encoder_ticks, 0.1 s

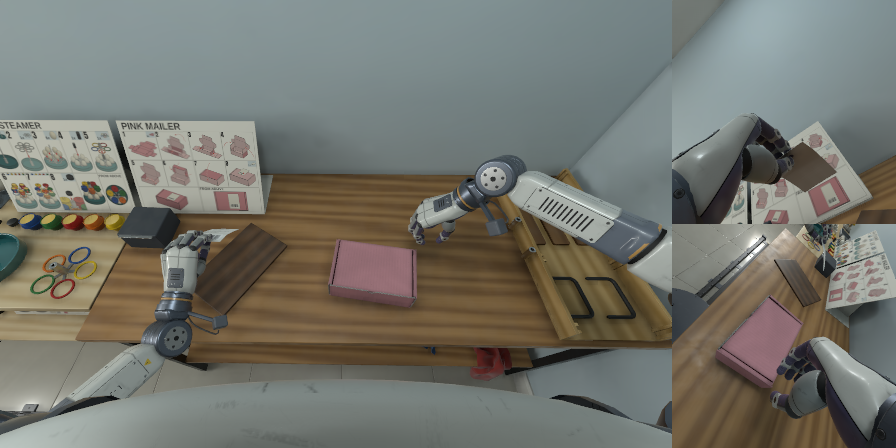R joints 51 57 -66 101 88 -65 -47, 481 -237 959, -2 -17 -99, 13 98 -17, 25, tips 15 27 125, 21 67 125, 4 67 125, -13 68 122, -27 70 109. L joints -23 44 -19 106 -113 -42 146, 472 312 969, 91 -4 -41, -41 2 -91, 0, tips 16 -43 123, 21 -54 125, 4 -53 125, -12 -49 121, -28 -51 109. Torso joints 825. Base. Head 0 54. Camera 121 -4 1526, 58 0 -81, 0 -100 0
2633,2691,1299,3192,3051,1303,1509,25,15,27,125,21,67,125,4,67,125,-13,68,122,-27,70,109,1784,2550,1835,3249,762,1566,3712,0,16,-43,123,21,-54,125,4,-53,125,-12,-49,121,-28,-51,109,825,0,0,2048,2047,2668

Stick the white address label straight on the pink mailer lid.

2632,2694,1300,3191,3054,1304,1505,25,15,27,125,21,67,125,4,67,126,-13,68,122,-27,70,109,1783,2548,1835,3253,763,1568,3706,0,18,-55,118,20,-45,121,4,-48,122,-12,-49,121,-28,-51,109,825,0,2,2048,2045,2667
